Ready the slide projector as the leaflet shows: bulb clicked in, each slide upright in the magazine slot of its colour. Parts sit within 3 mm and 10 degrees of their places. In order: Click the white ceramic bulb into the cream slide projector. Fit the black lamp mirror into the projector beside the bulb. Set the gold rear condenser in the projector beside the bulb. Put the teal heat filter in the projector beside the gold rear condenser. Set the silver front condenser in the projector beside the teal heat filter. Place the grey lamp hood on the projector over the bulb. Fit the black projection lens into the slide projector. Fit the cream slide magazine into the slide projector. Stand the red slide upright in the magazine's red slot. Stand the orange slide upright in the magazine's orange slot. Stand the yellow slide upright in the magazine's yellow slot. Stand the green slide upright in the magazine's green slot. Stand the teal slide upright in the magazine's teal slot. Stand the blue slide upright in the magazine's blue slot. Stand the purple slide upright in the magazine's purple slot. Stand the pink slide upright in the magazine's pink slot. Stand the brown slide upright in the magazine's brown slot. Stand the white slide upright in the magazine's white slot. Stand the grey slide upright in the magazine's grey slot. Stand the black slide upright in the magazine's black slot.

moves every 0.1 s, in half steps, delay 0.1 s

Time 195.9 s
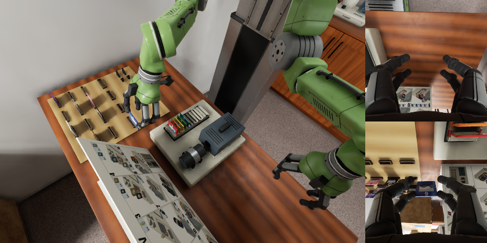C557 R478617330472595485563506422046t519469646i518531646m482532646r482468646e515560413 L585616278500600501562501422067t518541646i518459646m482459646r482541646e582568353

R608484531504500501500
R608486531504500499500r500503500
R608488531506500500500
R604492530
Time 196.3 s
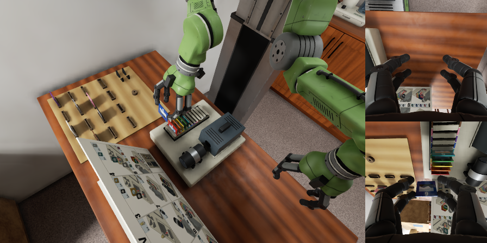C557 R501613336471595487563508423046t519469646i518531646m482532647r482468646e520559421 L585616278500600501562500422067t518541646i518459646m482459646r482541646e582568353

R590502526504500501500
R569514520m500496500
R544526515
R519536508
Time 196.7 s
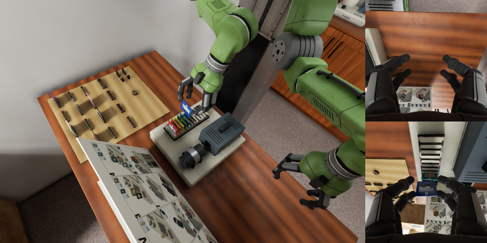C557 R518614341470595489563511423046t519469646i518531646m482532647r482468647e522558424 L586616278500600501562500422067t518541646i518459646m482459646r482541646e582568353

R503538503m500496499
R499526502
R501516502
R501506502500500500500
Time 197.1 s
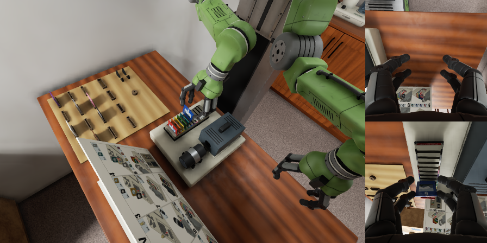C557 R519621341470595489563511423046t519469646i518531646m482531647r482468647e522560424 L585616278500600501562500422067t518541646i518459646m482459646r482541646e582568353

R499502502
Rm500497499
Rr500504499
hold
hold
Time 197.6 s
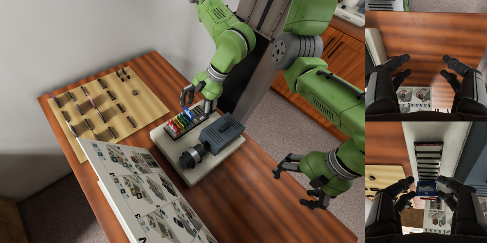C557 R519621341470595489563511423046t519469646i518531646m482531646r482468647e522560423 L586616278500600500562501422067t518541646i518459646m482459646r482541646e582568353

hold
R501506498
R500512494
R499514496500502500500
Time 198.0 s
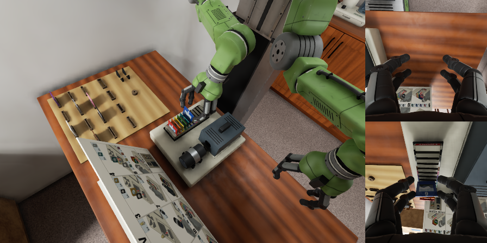C557 R519622341470595489563511423046t519469646i518531646m482532646r482469646e522560423 L586616278500600500562500422067t518541646i518459646m482459646r482541646e582568353

R500512500
R502506499r500504500
R502502499m500496500
R502504501497500497500
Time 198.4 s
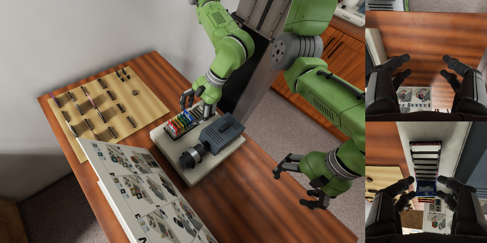C557 R520625340470595490562511422046t519469646i518531646m482532646r482469647e522560422 L585616278500600501562500422067t518541646i518459646m482459646r482541646e582568353

R499508504495500494500
R496512507492500493500
R496514507490498493500
R496514507492498493500r500505499
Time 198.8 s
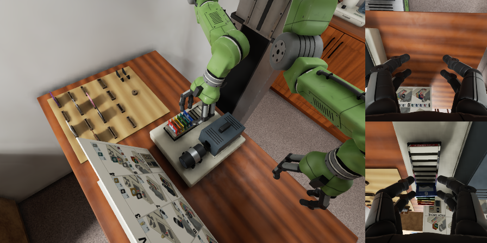C557 R519627340474595486562506422046t519469646i518531646m482531647r482468647e522561424 L586616278500600501562501422067t518541646i518459646m482459646r482541646e582568353

R498514508493500494500m500496499
R499508504
R499504502
hold
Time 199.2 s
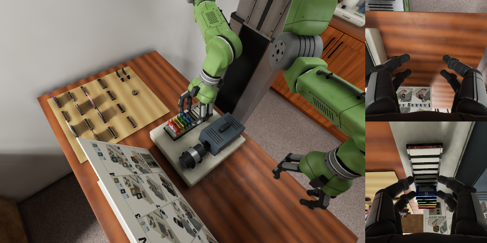C557 R519629341477596482563501422046t519469646i518531646m482531647r482469647e521562428 L585616278500600500562500422067t518541646i518459646m482459646r482541646e582568353

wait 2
R499498502t500494500i500506500m500502499r500498499
R499496502m500504499r500496499
R501492502m500505500r500496499
R501484502i500503500r500496500
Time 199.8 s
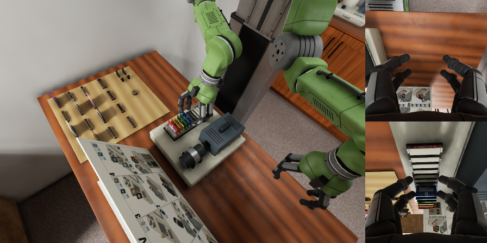C557 R519629341477596482563501422054t519465646i518535646m482533646r482467646e521562428 L585616278500600500562500422067t518541646i518459646m482459646r482541646e582568353

R499468502
R495456503m500502500
R477460506
R455472510
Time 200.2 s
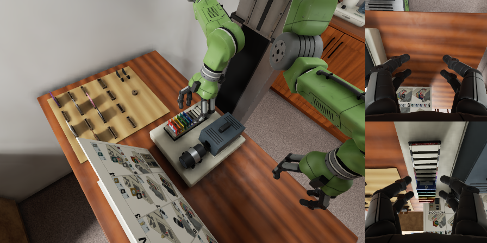C557 R518622341477596482563500422058t519463646i518537646m482537646r482464646e520560429 L586616278500600501562501422067t518541646i518459646m482459646r482541646e582568353

R429484515
R414494517
R403500519
R398502522
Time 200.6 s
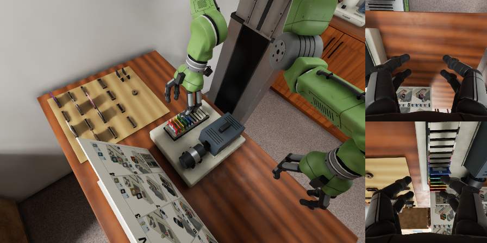C557 R505619343477596482563500422058t519463646i518537646m482538646r482463646e520560432 L586616278500600501562501422067t518541646i518459646m482459646r482541646e582568353

R396506522
R396506522498500501500
R396506522
R396508522499500504500
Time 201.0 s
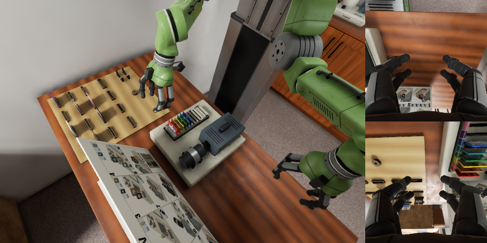C557 R482620348478596482563499422058t519463646i518537646m482538646r482463646e521561432 L585616278500600500562501422067t518541646i518459646m482459646r482541646e582568353

R396510522
R394508521
R394508521e470510468
R396508522
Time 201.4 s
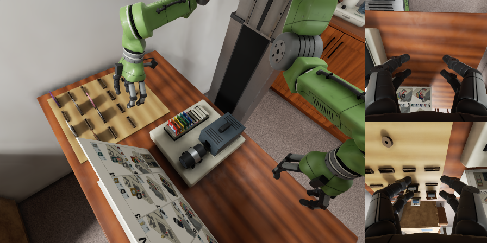C557 R459622352478596481563499422058t519463646i518537646m482538646r482463646e518562427 L585616278500600500562500422067t518541646i518459646m482459646r482541646e582568353

R396510522
R396508520
R396510520
R396508522499500502500
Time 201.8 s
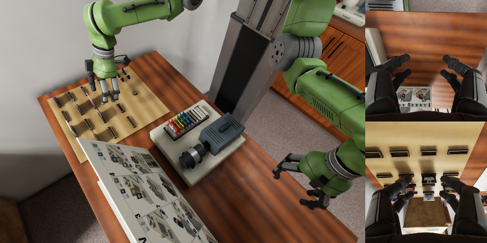C557 R437624356478596481563499423058t519463646i518537646m482538646r482463646e508563420 L585616278500600500562500422067t518541646i518459646m482459646r482541646e582569353

R396510522
R396510520
R396510520
R400512521
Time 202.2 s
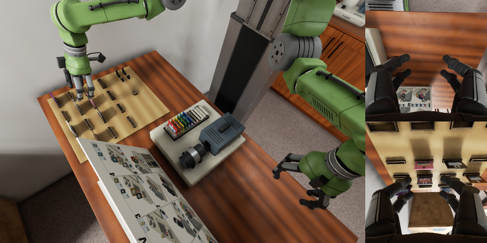C557 R414627361478596481563499423058t519463646i518537646m482538646r482463646e493560414 L585616278500600500562500422067t518541646i518459646m482459646r482541646e582569353

R411512518
R425512514
R445512511
R462512508
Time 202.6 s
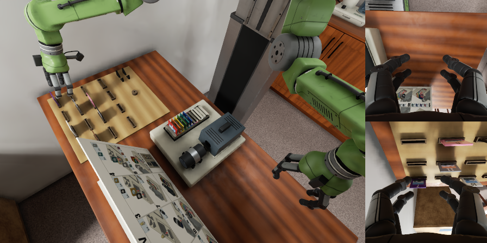C557 R394630365478596481563499423058t519463646i518537646m482538646r482463646e476554410 L585616278500600500562500422067t518541646i518459646m482459646r482541646e582569353

R478512504499500502500
R489510503
hold
R502502501
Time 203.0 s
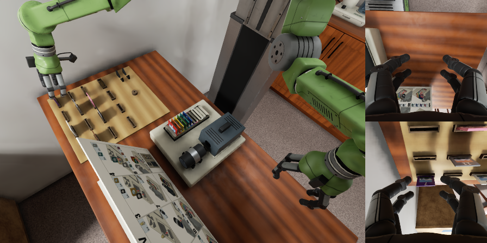C557 R388633366477595480563499423058t519463646i518537646m482538646r482463646e470551408 L585616278500600500562500422067t518541646i518459646m482459646r482541646e582569353

hold
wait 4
R502498501
hold
hold
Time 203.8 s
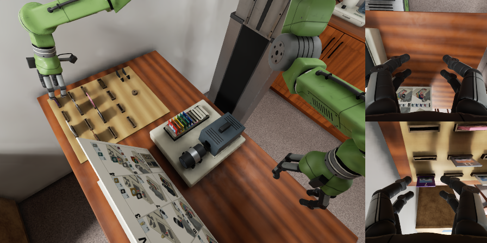C557 R388634366477595480563500423058t519463646i518537646m482538646r482463646e470551408 L585616278500600500562500422067t518541646i518459646m482459646r482541646e582569353

R502504501
R501512502
R503522503502500501500
R503528503
R502524501500500500500
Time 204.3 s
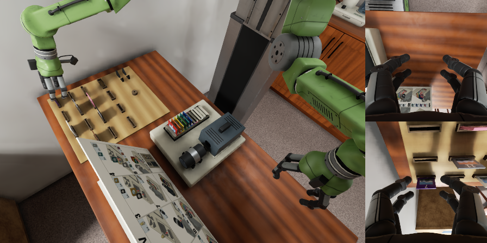C557 R388636366477595481563500423058t519463646i518537646m482538646r482463646e469550408 L585616278500600500562500422067t518541646i518459646m482459646r482541646e582569353

R501516502
R501506502
R502502501
hold
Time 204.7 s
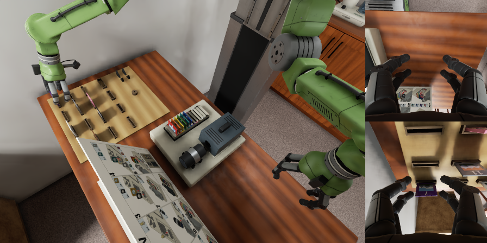C557 R388641366477595481563500423058t519463646i518537646m482538646r482463646e467549407 L585616278500600500562500422067t518541646i518459646m482459646r482541646e582569353

hold
hold
Rt500505500i500495500m500495500r500505500
hold
Rt500505500i500495500
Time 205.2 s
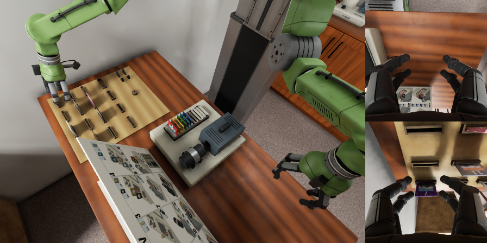C557 R388641366477595481563500423052t519466646i518534647m482535646r482466646e467549407 L585616278500600500562500422067t518541646i518459646m482459646r482541646e582569353

Rt500502500
Rt500505499i500492499m500492499r500508499
Rt500501500i500499500m500499500r500501500
R503494503t500504499i500494499m500494499r500506499
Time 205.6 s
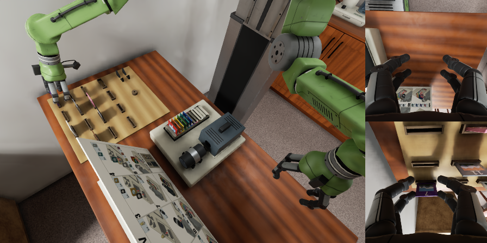C557 R388641366477595481563500423043t519470646i518530646m482532646r482469646e467549407 L585616278500600500562500422067t518541646i518459646m482459646r482541646e582569353

R503484503t500498501i500502501m500499501r500500501
R504470501
R506456500
R524448497t500499500i500502500m500498500r500501500
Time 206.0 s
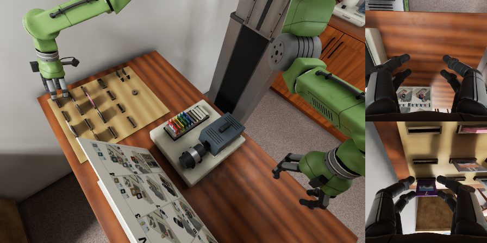C557 R389636366477595481563500423045t519469647i518530647m482532647r482468647e469550408 L585616278500600500562500422067t518541646i518459646m482459646r482541646e582569353

R552448492
R579456488502500501500m500498499
R599464483
R608472481502500501500m500498499r500502499
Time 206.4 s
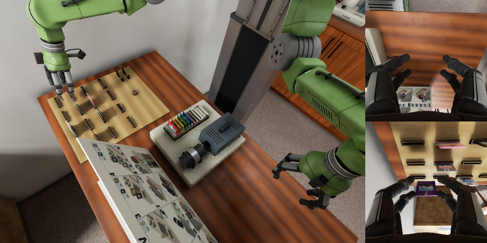C557 R401626364476595482563501423047t519469647i518531647m482532647r482468647e481555411 L585616278500600500562500422067t518541646i518459646m482459646r482541646e582569353

R609478482502500501500
R609482482502500501500
R611486483502500501500
R611486483502500499500r500503500
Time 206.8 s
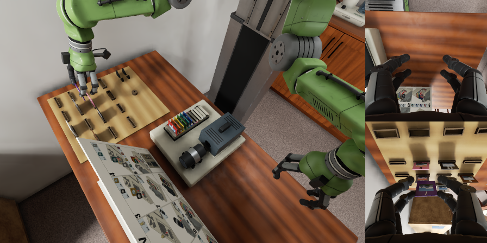C557 R425621360474595483563503422047t519469647i518531647m482532647r482468647e500560416 L585616278500600501562500422067t518541646i518459646m482459646r482541646e582569353

R611486483502498499500m500498500
R612488481502498501500e551508532 Le500498500
R612488481502500501500r500503499
R611488483502500499500m500497499
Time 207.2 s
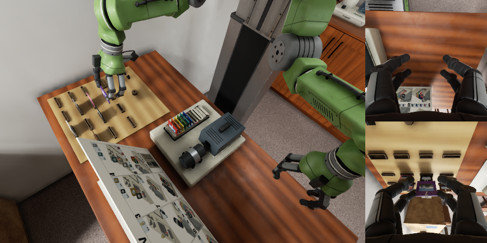C557 R448618355473595485563506423047t519469647i518531647m482532647r482468647e513562423 L585616278500600500562500422067t518541646i518459646m482459646r482541646e582569353

R611488483502500499500
R611490483
R612490481502500501500m500497500
R612490481
